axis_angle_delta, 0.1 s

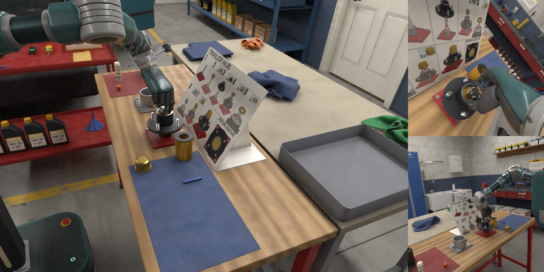R 557 -172 127, -1 0 -100, 27 -96 0, 24, tips 14 20 124, 15 74 125, 7 44 74, -10 40 66, -21 39 59. Base. Camera 237 -1024 633, 41 71 -57, 88 -47 4

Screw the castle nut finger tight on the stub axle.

position: 0.0 0.1 -0.1; rotation: 0.00 0.00 1.00 27.5; gripper: 2.4; thumb: 0.0 0.0 0.0; index: 0.0 0.0 0.0; middle: 0.0 -0.1 -0.1; ring: 0.0 0.0 -0.1; little: 0.0 -0.1 0.1
base: 0.0 0.0 0.0
